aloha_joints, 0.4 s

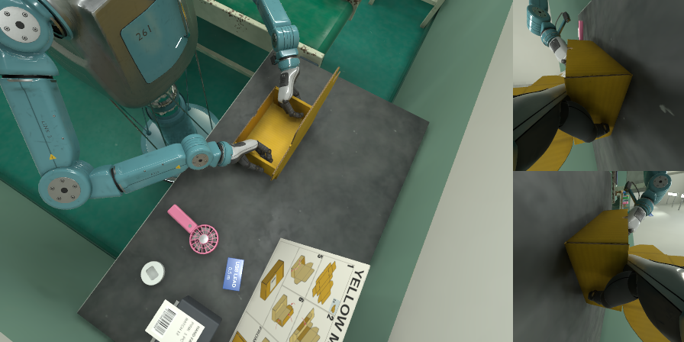R joints 44 42 -64 106 27 -31 -28, 534 -113 831, 71 -4 -71, 12 99 6, 5, tips 17 42 124, 21 61 124, 4 63 125. L joints 30 35 -42 103 44 -37 -60, 539 121 829, 71 0 -70, -6 100 -6, 5, tips 15 -36 124, 20 -55 124, 5 -57 124. Torso joints 295. Base. Camera 634 -367 1581, -14 30 -94, 86 51 4
[0.528, 0.618, -0.741, 1.804, 0.772, -0.654, -1.053, 0.06, 0.015, -0.036, 0.124, 0.020, -0.055, 0.124, 0.005, -0.057, 0.124, 0.766, 0.741, -1.115, 1.847, 0.474, -0.547, -0.493, 0.06, 0.017, 0.042, 0.124, 0.021, 0.061, 0.124, 0.004, 0.063, 0.125, 0.295, 0.000, 0.000, 0.000]

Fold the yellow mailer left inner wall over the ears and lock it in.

[0.501, 0.617, -0.746, 1.794, 0.739, -0.596, -1.080, 0.11, 0.015, -0.033, 0.124, 0.021, -0.059, 0.124, 0.004, -0.061, 0.125, 0.746, 0.739, -1.105, 1.851, 0.431, -0.542, -0.493, 0.11, 0.017, 0.039, 0.125, 0.021, 0.064, 0.124, 0.004, 0.066, 0.125, 0.294, 0.000, 0.000, 0.000]
